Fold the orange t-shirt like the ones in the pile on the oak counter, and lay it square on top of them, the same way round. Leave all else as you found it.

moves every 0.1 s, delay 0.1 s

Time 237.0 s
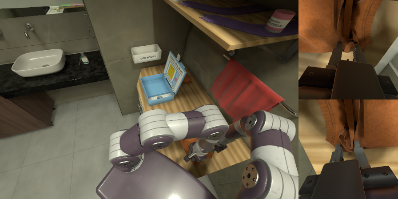C552 R595705308500600500457500590030e583582286 L563706294500600500533500406030e540582291 E535552

R503494490500500500506 L503494488500500500506
R502490492 L502490490
R500487494500500500504 L501487494500500500504
R499482499 L500483499
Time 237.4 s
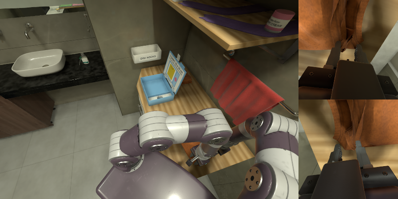C552 R597702304500600500457500590036e584580283 L564704289500600500533500406036e540581287 E535552

R498480503500500500504 L497480503500500500504
R496479508 L495478509
R494479512 L494479514
R492483518499501500500 L492484519
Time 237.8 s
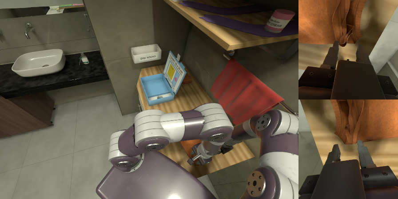C552 R596694305500600501457499590044e583573281 L564696291500600500533500406044e537574288 E535552

R491488522499503500500 L490488523500500500500
R490492524500503500500 L490491525
R491493525501503500503 L489492526500500500503
R490495524500503500500 L489494525
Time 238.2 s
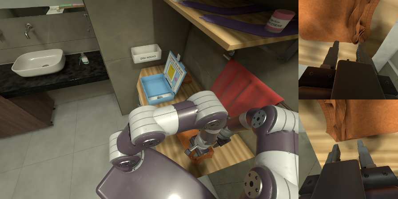C552 R593689314500600500460500592044e578571283 L561690300500600500533500406044e533569294 E535552

R489497524500503500500 L489496525
R489498524500503500500 L490498526
R489499524 L490499526
R489500524501502500500 L490500526
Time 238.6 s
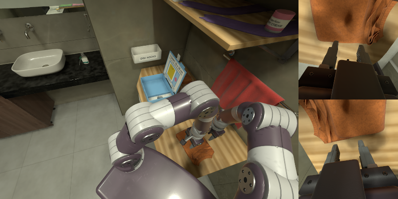C552 R589687324500600499464501593047e575573287 L557689311500600499533499406047e530567301 E535552

R490499522501502500500 L490500524
R493499513 L493499515
R497499504
hold
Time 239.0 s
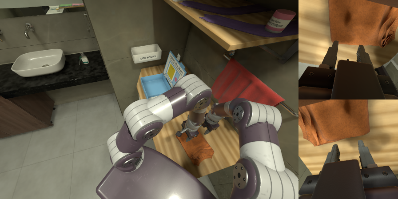C552 R585688333500600500466501594047e572577290 L553689320500600499533499406047e527567307 E535552

hold
B501501500
B505507500
R499500500500501500500 B514519500
